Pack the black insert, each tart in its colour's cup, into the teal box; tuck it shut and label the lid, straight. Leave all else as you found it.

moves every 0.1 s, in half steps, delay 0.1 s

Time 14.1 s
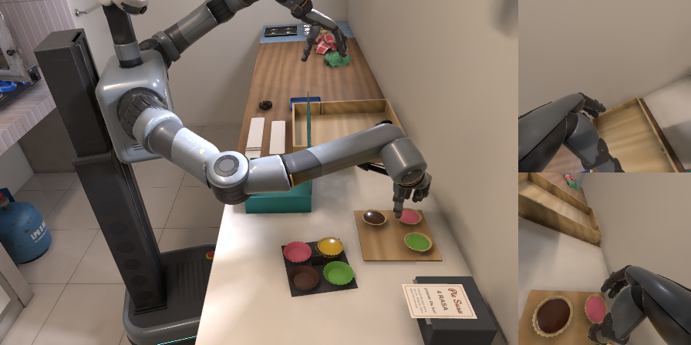C535 R581660434502600503563497577059t517509624i527585625m506585625r487540567e476617411 L540595532500600500402500480096t517513622i529394623m506393625r482393621e461569595

R517498504
hold
hold
hold
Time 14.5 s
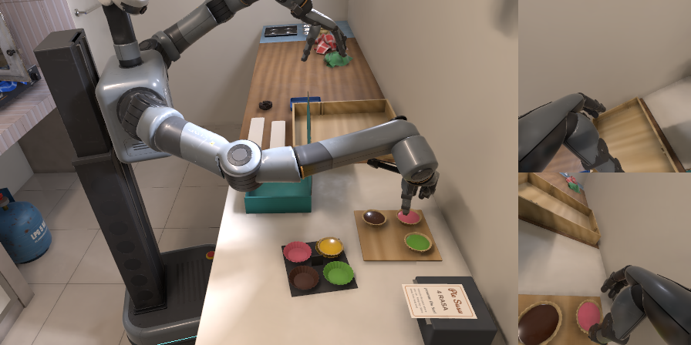C535 R584659435502600503562497579059t517509624i527585625m506585625r487540567e483616419 L540595532500600500402500480096t517513622i529394623m506393625r482393621e461569595

R500510500t500497500i500502500m500503500
R499518502t500492500i501508500m500508500
R497524501t500491500i501508500m500509500
R496524499
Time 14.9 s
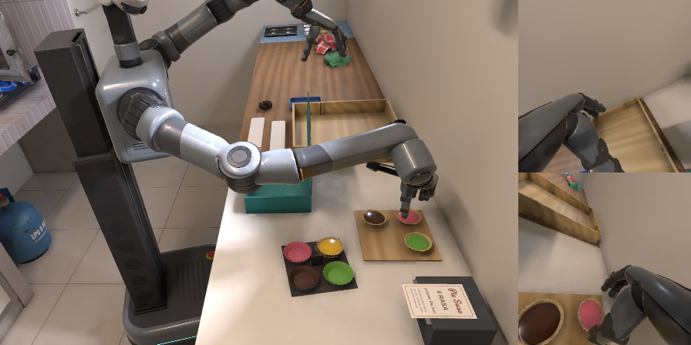C535 R584662435502600503562497578068t517505624i527589625m506589625r487540567e482617418 L540595532500600500402500480096t517513622i529394623m506393625r482393621e461569595

R494524501
R496524502
R499524502
R500524500
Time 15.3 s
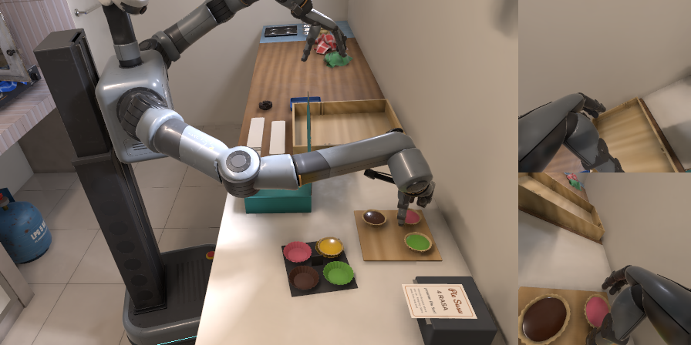C535 R583667435502600503562497578077t517500624i528593625m506594625r487540567e481619418 L540595532500600500402500480096t517513622i529394623m506393625r482393621e461569595

R500522500
R498520499
R500512500
hold
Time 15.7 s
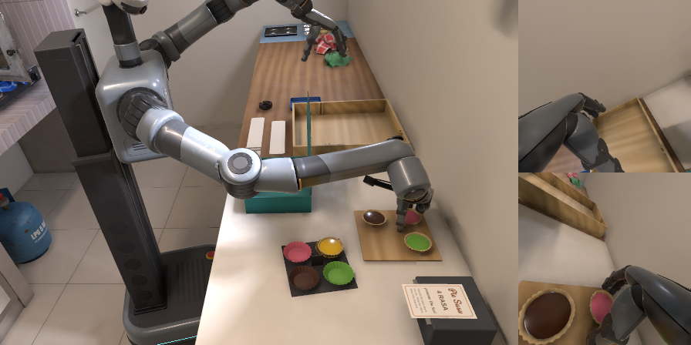C535 R583672435502600503562497578077t517500624i528593625m506594625r487540567e481621419 L540595532500600500402500480096t517513622i529394623m506393625r482393621e461569595

hold
hold
Rt500506500i499494500m500494500
Rt500511500i499488500m500489500
Rt500512500i499487500m500488500
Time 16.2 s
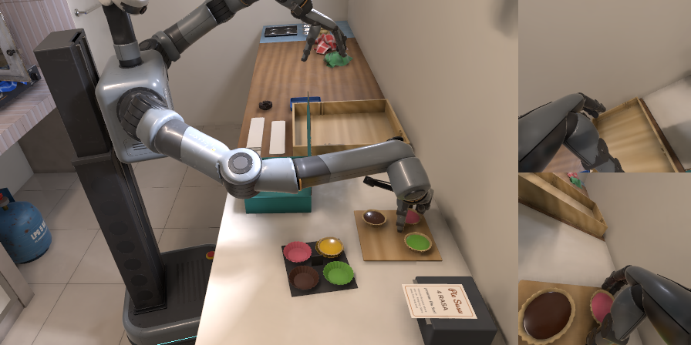C535 R583672435502600503562497578072t517502624i528590625m506591625r487540567e482621419 L540595532500600500402500480096t517513622i529394623m506393625r482393621e461569595

Rt500511500i499490500m500488500
Rt500504500m500495500
Rt500498500i500499500m500499500
Rt500502500i500499500r500500499
Rt500505500m500499500r500500497
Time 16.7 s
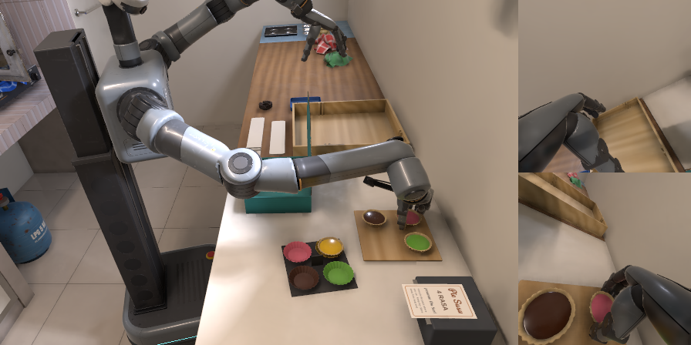C535 R583672435502600503562497578053t517510624i526579625m506580625r487540567e482621419 L540595532500600500402500480096t517513622i529394623m506393625r482393621e461569595

R500492500i500497500m500497500
R500480500t500505500i500496500r500500497
R497462501m500496499r500500497
R497446501t501505500i500496500r500500497
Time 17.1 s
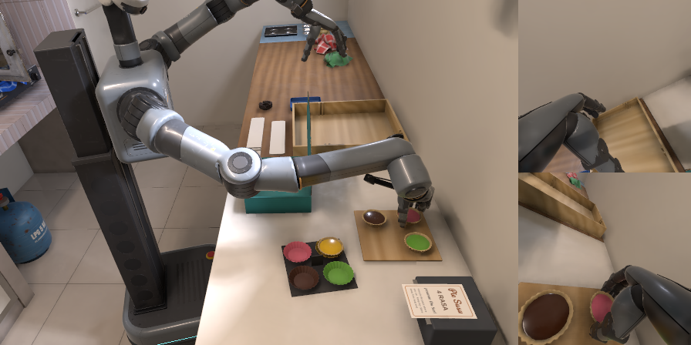C535 R583669435502600503562497578050t517512624i526578625m506579625r487540563e481621419 L540595532500600500402500480096t517513622i529394623m506393625r482393621e461569595

R485444494e484476470
R463454487r500501498
R436476476
R416490470
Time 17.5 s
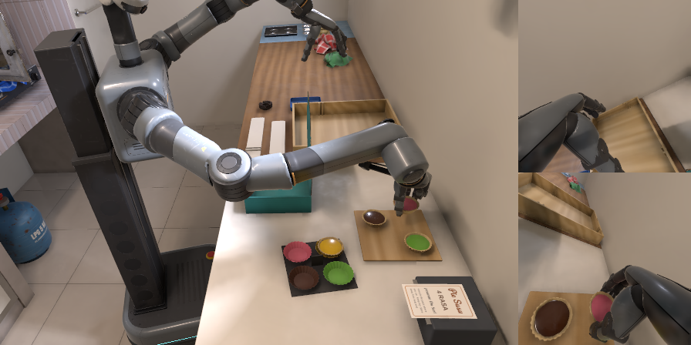C535 R578659433503600502562497578048t517513624i526577625m506578624r487541560e477617412 L540595532500600500402500480096t517513622i529394623m506393625r482393621e461569595

R404498467502500501500
R399500468t500506499m500497500
R399500468e406450439
R400500466e408428450
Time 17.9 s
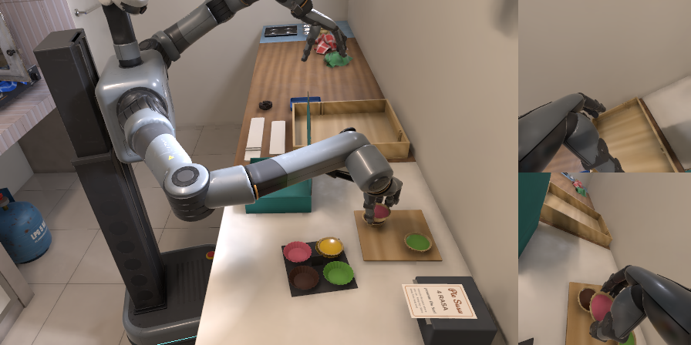C535 R558658426503600502562496578047t517514624i526577625m506578624r487541560e458613395 L540595532500600500402500480096t517513622i529394623m506393625r482393621e461569595

R410500468
R425500476e441406487
R437500479e464380510
R440500481e489354538
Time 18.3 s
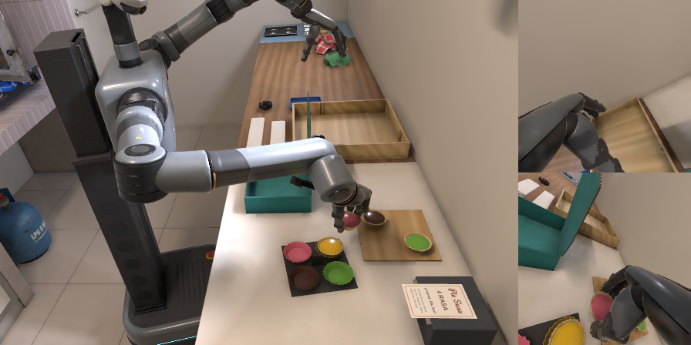C535 R540659420503600502562496578046t517514623i526576625m506578625r487541560e441595388 L540595532500600500402500480096t517513622i529394623m506393625r482393621e461569595

R437500482501500503500e499362555
R437496475e490404544
R434498472e468448519
R433496474e451476501
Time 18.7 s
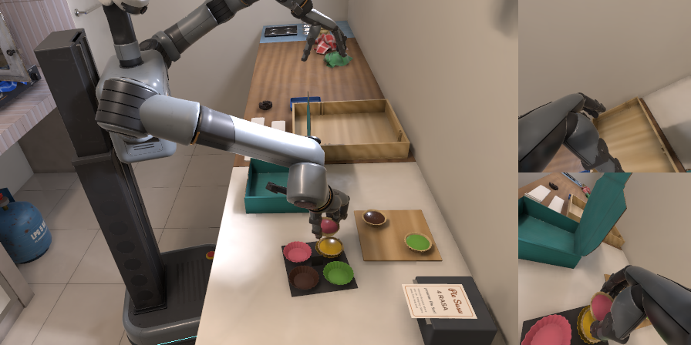C535 R527659416502600502562497578046t517515623i526576625m506578625r487541560e439568397 L540595533500600500402500480096t517513622i529394623m506393625r482393621e461569595

R430500475t499505500i500496499m500496499e443486495
R437500479e449490497
R454500486e462494499
R472500491e477498499
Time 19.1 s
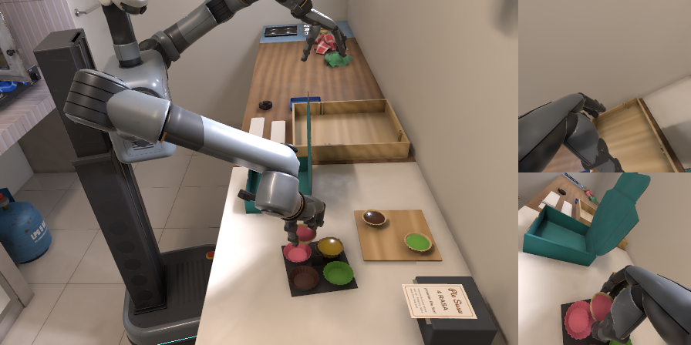C535 R513659411502600503562496578045t516514623i526575624m506577624r487541560e428564397 L540595532500600500402500480096t517513622i529394623m506393625r482393621e461569595

hold
R498500499
Rt501505500i500498500m500498500
hold
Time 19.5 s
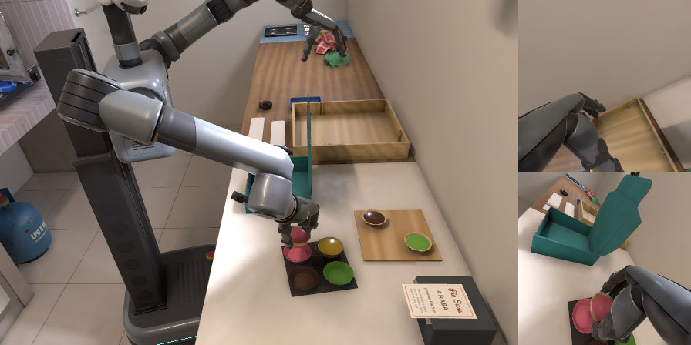C535 R511659410502600503562497579045t516514623i526575624m506577624r487541560e424564397 L540595532500600500402500480096t517513622i529394623m506393625r482393621e461569595

R499510504t501504500
R499530512t501503500i500499500m500498500r500500501
R498546513m500499500r500500502e509524487
R499548509t501502500e507530483
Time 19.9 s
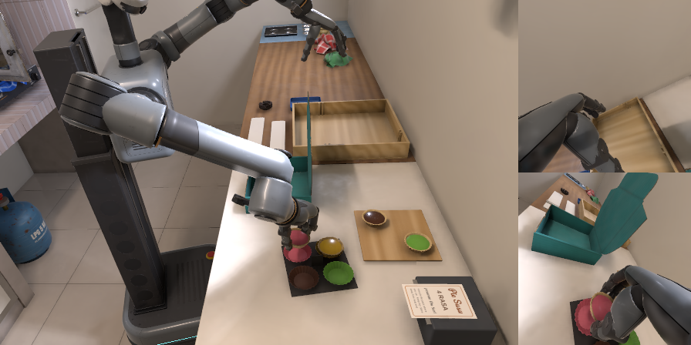C535 R510663412502600503562497579045t516514624i526575624m506577625r487541560e426565396 L540595532500600500402500480096t517513622i529394623m506393625r482393621e461569595

R501542503t500502500r500499502e509524487
R499532502i500499500r500499502e510516492
R499522502
hold
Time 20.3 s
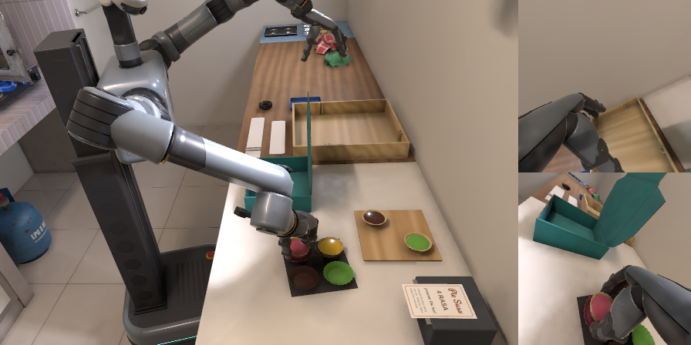C535 R510671413502600503562497579046t517514624i526575625m506577624r487540563e428570393 L540595532500600500402500480096t517513622i529394623m506393625r482393621e461569595

Rt500504500i500498500
Rm500499500r500501499
Rt500505500
Rt500503500i500499500r500500499
Rt500501500i500499500m500499500r500499501
Rt500499500i500501500m500501500
Rt500498500i500502500m500502500
Rt500497500i500503500m500503500
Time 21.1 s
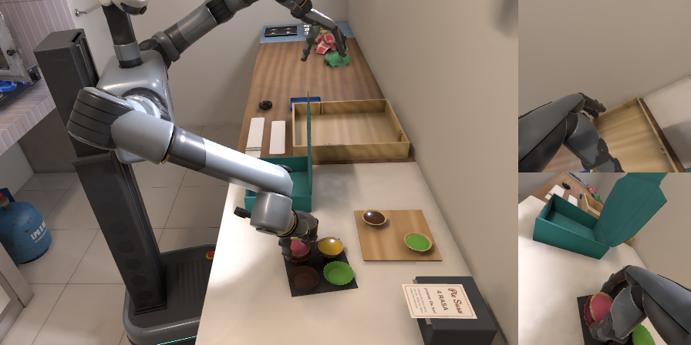C535 R510671413502600502562497579046t516513624i526575625m506577624r487540563e428570393 L540595532500600500402500480096t517513622i529394623m506393625r482393621e461569595

Rt500496500i500504500m500504500
Rt500493500i501508500m500508501r500500501
Rt500493500m500509501r500500502
Rt500493500m500506500r500500502
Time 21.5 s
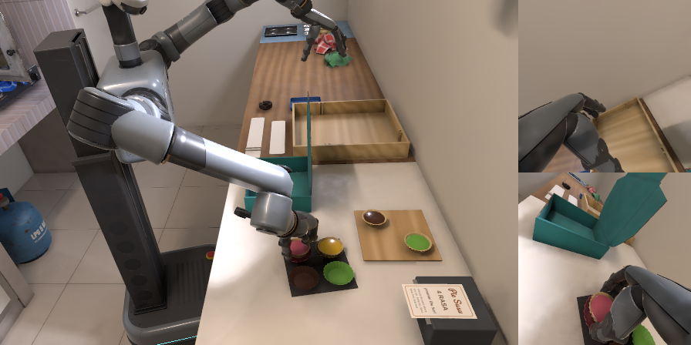C535 R511672413502600502562497579052t516512624i527580625m506581624r487540564e428570393 L540595532500600500402500480096t517513622i529394623m506393625r482393621e461569595

Rt501494500m500501500r500500502
R500492500
R500466500r500500501e482492502
R504446501t500503500m500499500
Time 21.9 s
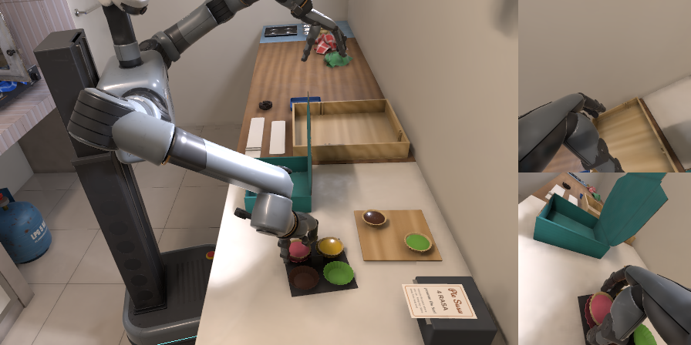C535 R510672413502600503562497579064t517504624i527585625m506586625r487540566e428570393 L540595532500600500402500480096t517513622i529394623m506393625r482393621e461569595

R512438501t500505500
R533450501500502500500
R569472501500506500500
R595494502500508500500
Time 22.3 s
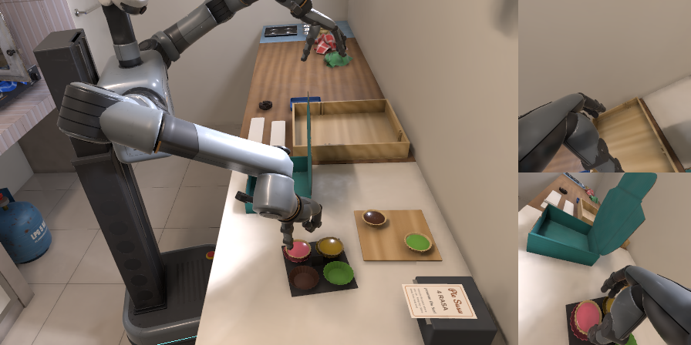C535 R514660412502600502562497578060t517508624i527585625m506585625r487540566e425568394 L540595532500600500402500480096t517513622i529394623m506393625r482393621e461569595

R604502500500508500500
R604502500500506500500
R604502500499506497500
R604502503499508497500
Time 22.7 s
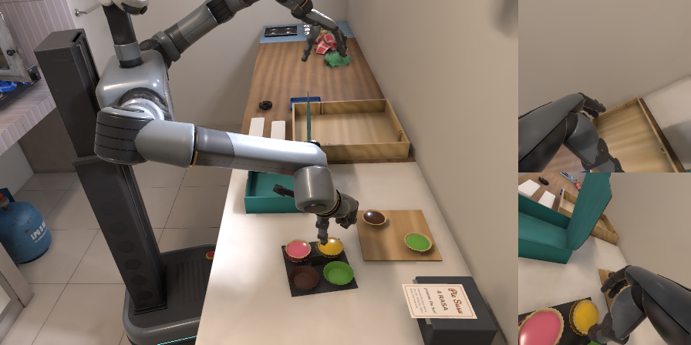C535 R535659413501600503566497575060t517508624i527585625m506585625r487540566e438579391 L540595532500600500402500480096t517513622i529394623m506393625r482393621e461569595

R604502503498508499500
R607502502498508499500
R607502500499508497500
R607500500499508497500
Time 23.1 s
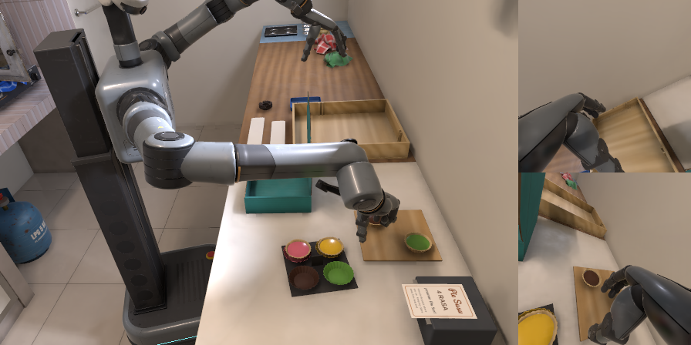C535 R557659413501600503570497571060t517509624i527585625m506585625r487540566e455594393 L540595532500600500402500480096t517513622i529394623m506393625r482393621e461569595

R605500501497508498500
R593500502497506498500
R563500504
R533500501498502499500
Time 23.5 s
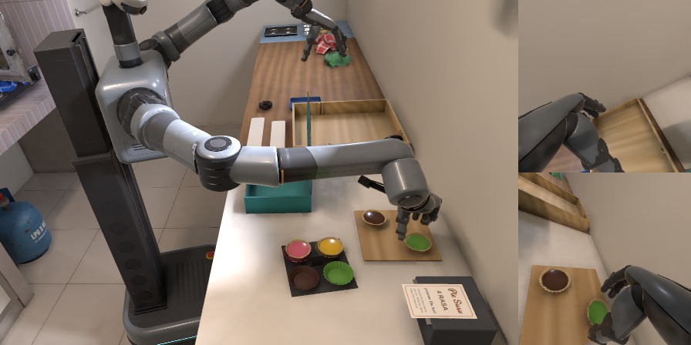C535 R579659413502600503574497567060t517509624i527585625m506585625r487540566e475605407 L540595532500600500402500480096t517513622i529394623m506393625r482393621e461569595

R513498499
hold
hold
hold
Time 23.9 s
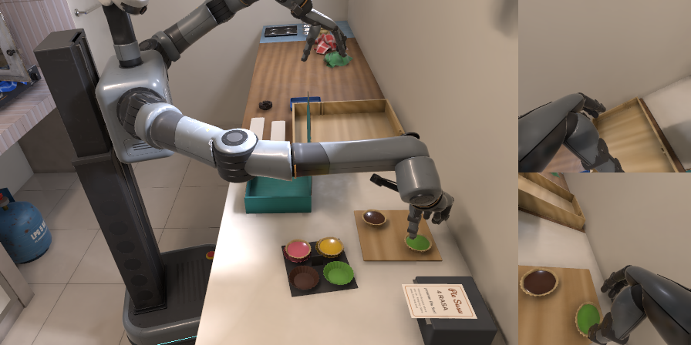C535 R583659413502600502575497567060t517509624i527585625m506585625r487540566e481606414 L540595532500600500402500480096t517513622i529394623m506393625r482393621e461569595

R498516499t500495500i501505500m500505500
R496530499t500491500i501509500m500509500
R496536499
R495536497
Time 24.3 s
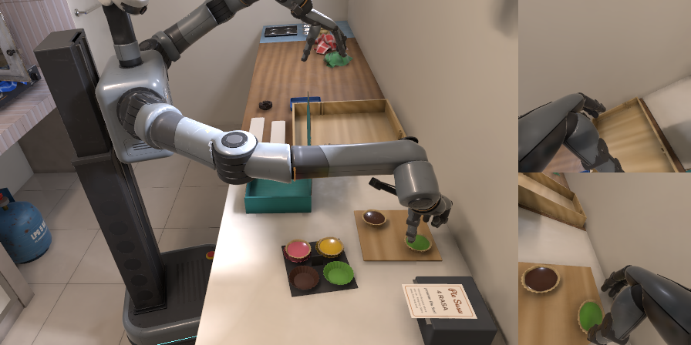C535 R583662413502600502575497566067t517505624i527589625m506589625r487540566e480607413 L540595532500600500402500480096t517513622i529394623m506393625r482393621e461569595

R497530498
R497526501
R499522502e504504505
R500520500e504502508
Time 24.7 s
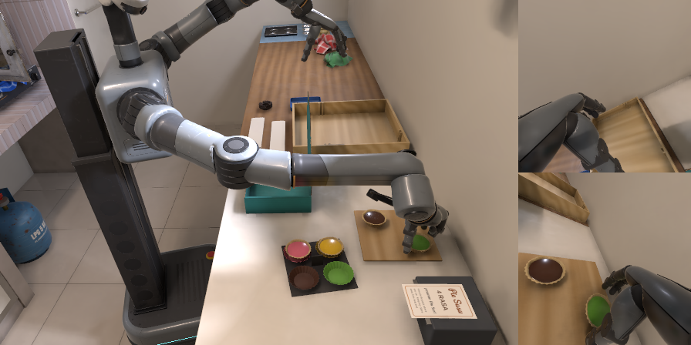C535 R582669413502600502575497567077t517500624i528593625m506594625r487540566e480610414 L540595532500600500402500480096t517513622i529394623m506393625r482393621e461569595

R500512500
hold
hold
hold
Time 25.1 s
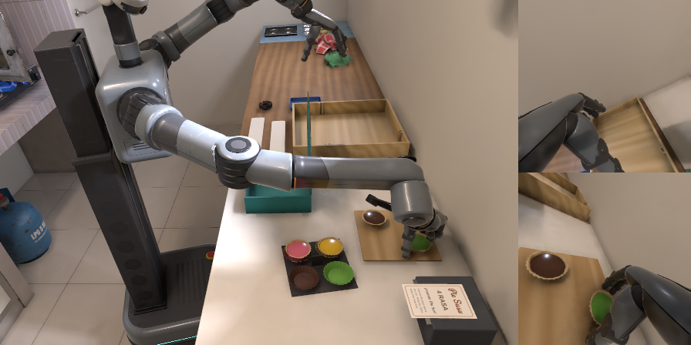C535 R582672413502600502575497567077t517499624i528593625m506594625r487540566e481611415 L540595532500600500402500480096t517513622i529394623m506393625r482393621e461569595

hold
Rt500502500i500497500m500497500
Rt500508500i499491500m500492500
Rt500511500i499488500m500488500
Rt500511500i499488500m500488500
Rt500511500i500495500m500495500
Rt500503500i500495500m500495500
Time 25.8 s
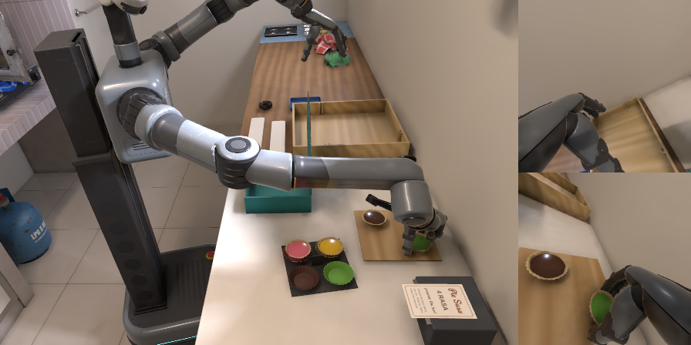C535 R582672413502600502575497567057t517509624i527582625m506583625r487540566e481611415 L540595532500600500402500480096t517513622i529394623m506393625r482393621e461569595

Rt500498500i500499500m500499500
Rt500501500i500497500m500496499r500500499
R500498500t500504500r500500497
R500486500t500505500i500497500
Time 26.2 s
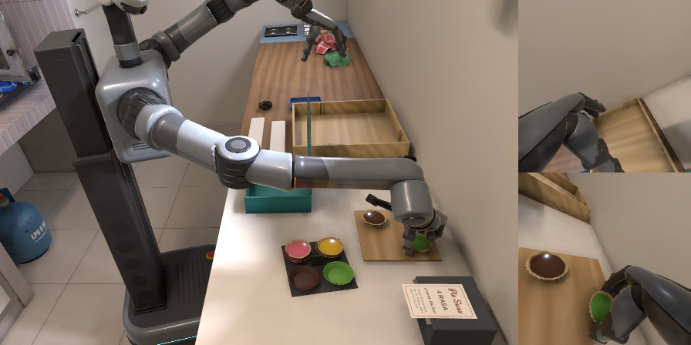C535 R582672413502600502575497567052t517510624i526579625m506580625r487540566e481611415 L540595532500600500402500480096t517513622i529394623m506393625r482393621e461569595

R502472501t500505500i500497500m500497500r500500497
R500454500r500500497
R494442498t500505500i500497500m500497500
R475448490500502500500r500501498
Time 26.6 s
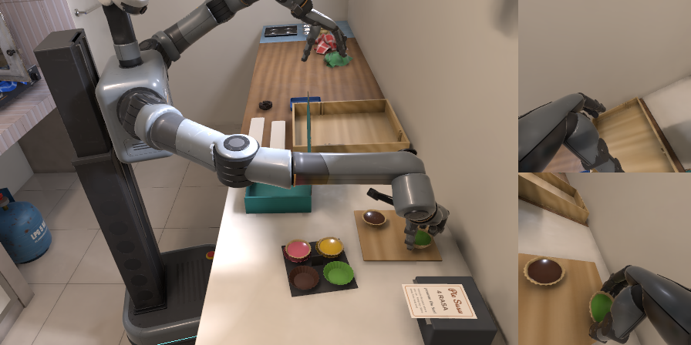C535 R583667413502600502575497567050t517512624i526578625m506578624r487540563e480608413 L540595532500600500402500480096t517513622i529394623m506393625r482393621e461569595

R452464482t500506499r500501498
R427482472500504500500
R411494467503504499500e409456431
R404500467503504499500e410446444
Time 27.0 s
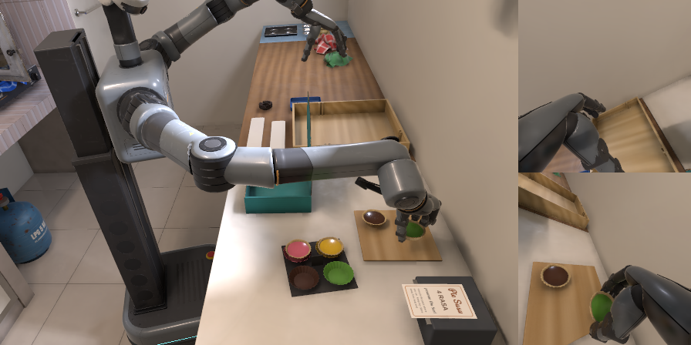C535 R573658409503600501576497565048t517513624i526577625m506578625r487541560e468602401 L540595532500600500402500480096t517513622i529394623m506393625r482393621e461569595

R403502466502504501500
R403502466501504503500
R405500465502504501500
R404500464502506501500
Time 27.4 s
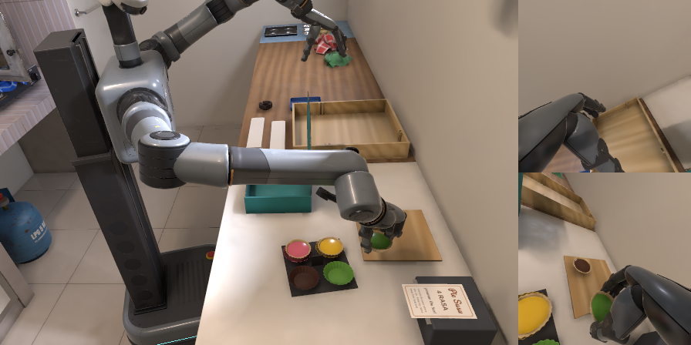C535 R553659402503600502578497563047t517514623i526577625m506578625r487541560e449590391 L540595532500600500402500480096t517513622i529394623m506393625r482393621e461569595

R410498466502506501500i500496499m500495499
R432498476
R460500485
R484502492t501506500m500497500
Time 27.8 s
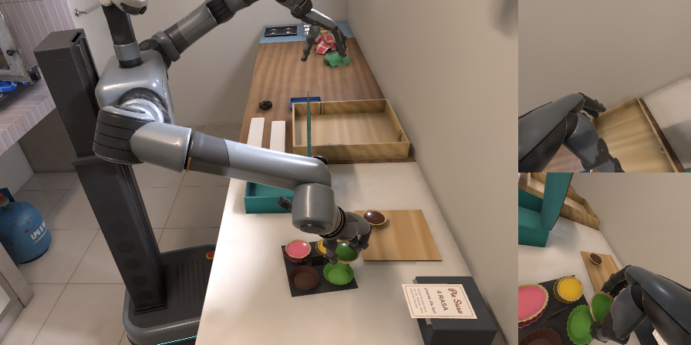C535 R534659395503600502580496560046t517513623i526576624m506577624r487541560e436577391 L540595532500600500402500480096t517513622i529394623m506393625r482393621e461569595

R495502497
hold
hold
hold
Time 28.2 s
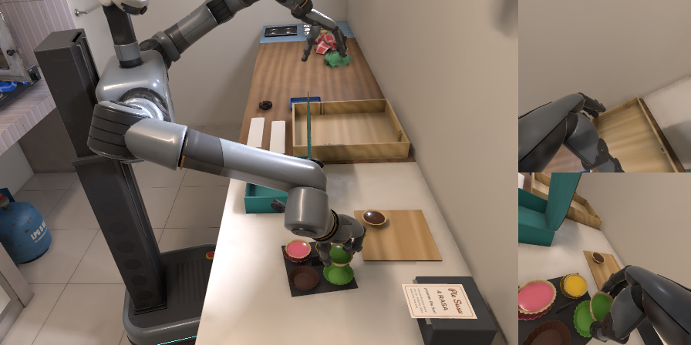C535 R532659394503600502580497560045t517514623i526576624m506576625r487541560e434576392 L540595532500600500402500480096t517513622i529394623m506393625r482393621e461569595

hold
R500522500
R499544502
R499552502
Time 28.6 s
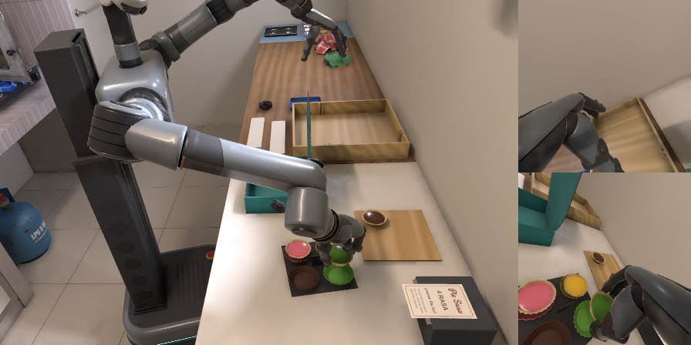C535 R532660394503600502580497560045t517514623i526576624m506576625r487541560e435576392 L540595532500600500402500480096t517513622i529394623m506393625r482393621e461569595

R500544500t500504500i500498500
R500534500
R500524500t500503500r500500501
R499514502m500498500
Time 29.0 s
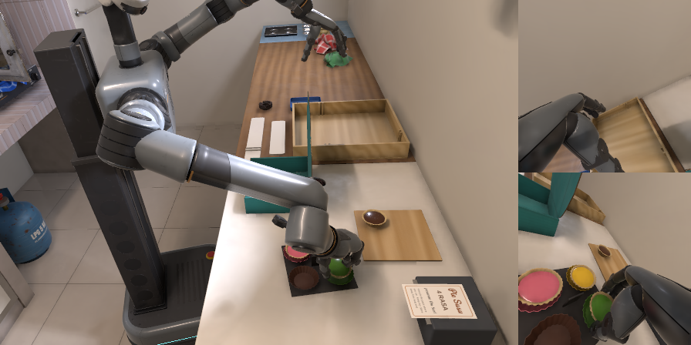C535 R532670394502600502580497560045t517514624i526576624m506576625r487541560e438580391 L540595532500600500402500480096t517513622i529394623m506393625r482393621e461569595

Rt500503500i500499500
Rt500502500m500499500r500500501
Rr500500502
Rt500501500
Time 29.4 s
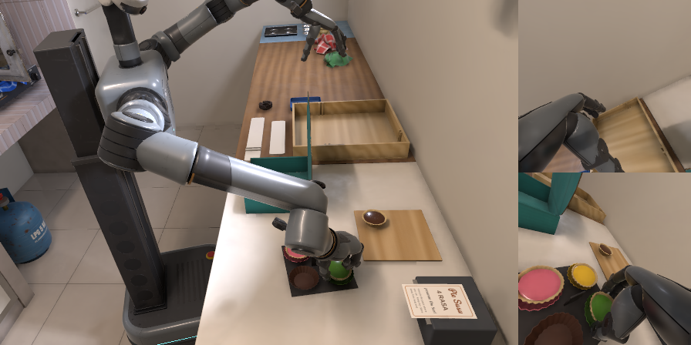C535 R532671394503600502580496560045t517514624i526575624m506576625r487541561e438581390 L540595532500600500402500480096t517513622i529394623m506393625r482393621e461569595

Ri500499500m500499500r500500499
Rt500499500i500501500m500501500
Rt500499500i500502500m500502500
Rt500498500i500503500m500503500
Rt500497500i500504500m500503500
Rt500494500i501508500m500509500r500500501
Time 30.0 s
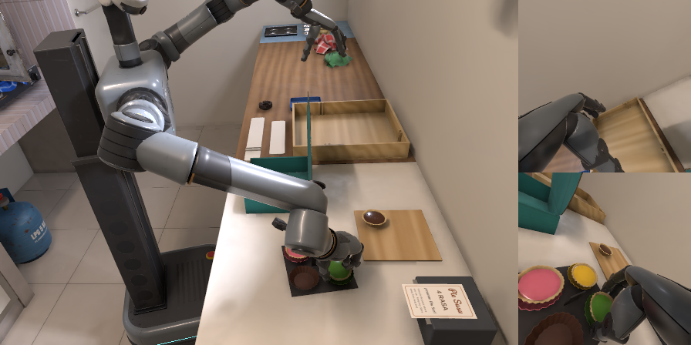C535 R532671394503600502580496560047t517512624i526576624m506577625r487541560e438581390 L540595532500600500402500480096t517513622i529394623m506393625r482393621e461569595

Rt500494500i501510501m500510500r500499504
Rt500496500i501510501m500510500r500499505
Rt500501500
R500500500i501506500m500504500r500500503
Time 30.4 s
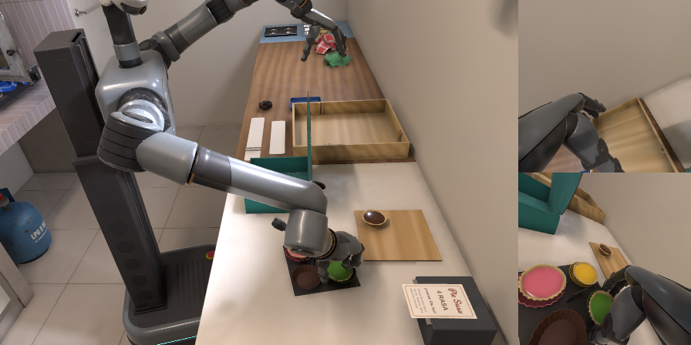C535 R532671394503600503580496560061t517507624i527584625m506585625r487540564e438581390 L540595532500600500402500480096t517513622i529394623m506393625r482393621e461569595

R500480500i500501500
R502454501i500497500m500502500
R506440509m500498500
R513440521i500497500m500496500
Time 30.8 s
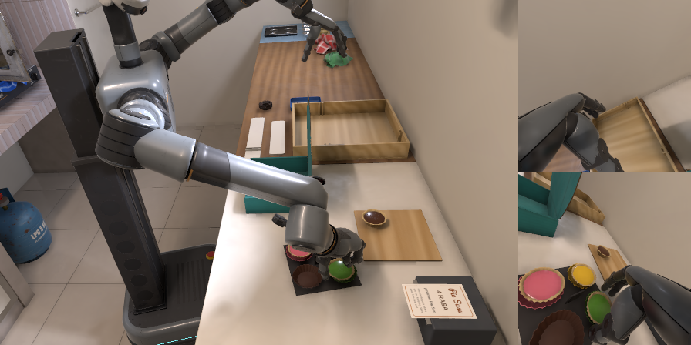C535 R532667394503600502580496560063t517509624i527588625m506589625r487540566e437579391 L540595532500600500402500480096t517513622i529394623m506393625r482393621e461569595

R532464548500498500500
R553488572500496500500
R563502586500494500500m500499500
R563502586500494500500
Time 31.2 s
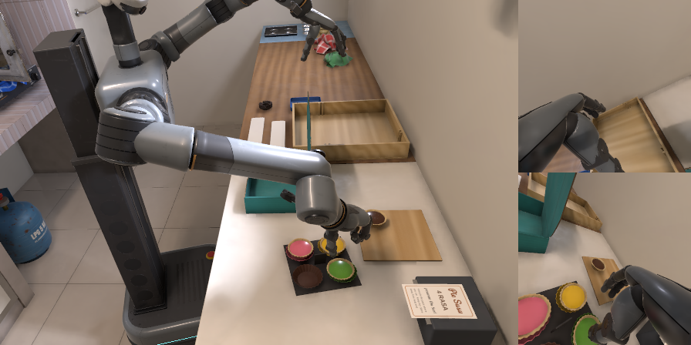C535 R539659404503600502579497561060t517509624i527585625m506585625r487540566e438580391 L540595532500600500402500480096t517513622i529394623m506393625r482393621e461569595

R563500586500494500500
R562500587499496497500
R562502587499496497500e559544516
R559502584499494497500
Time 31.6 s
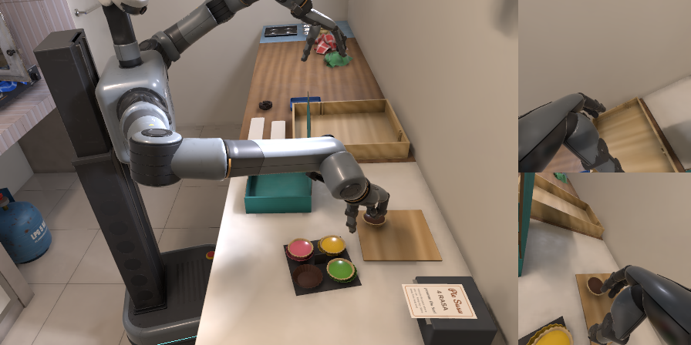C535 R552659422502600502577497564060t517509624i527585625m506585625r487540567e449591391 L540595532500600500402500480096t517513622i529394623m506393625r482393621e461569595

R543500561
R524500536500498500500
R510500514
hold
